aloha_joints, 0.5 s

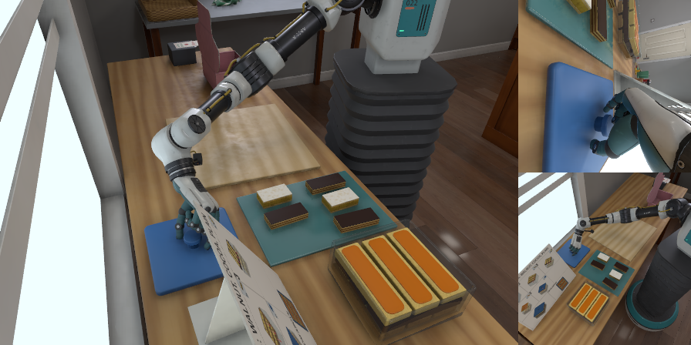R joints 22 52 59 88 -61 -111, 506 -584 28, 53 -27 -80, 45 89 0, 37, tips 15 11 124, 15 82 126, 7 44 74, -10 40 66, -22 39 60. Torso joints 437. Base. Camera 1086 -455 647, -80 3 -60, 4 100 -1
[0.382, 0.903, 1.035, 1.535, -1.057, -1.931, 0.39, 0.015, 0.011, 0.124, 0.015, 0.082, 0.126, 0.007, 0.044, 0.074, -0.010, 0.040, 0.066, -0.022, 0.039, 0.060, 0.437, 0.000, 0.000, 0.000]

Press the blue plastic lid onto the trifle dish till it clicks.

[0.381, 0.903, 1.036, 1.534, -1.056, -1.930, 0.27, 0.015, 0.017, 0.124, 0.015, 0.074, 0.126, 0.007, 0.044, 0.074, -0.010, 0.040, 0.065, -0.021, 0.040, 0.059, 0.437, 0.000, 0.000, 0.000]
